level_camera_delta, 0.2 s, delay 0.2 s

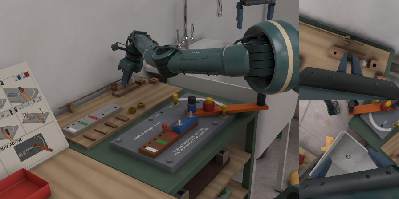R 375 317 1302, 0 100 0, -97 0 -26, 110. L -127 550 1362, -33 92 22, 53 -1 85, 12. Base. Camera 581, -2 42 91, 100 5 0

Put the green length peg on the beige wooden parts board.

L500509500500500500488 B500500500
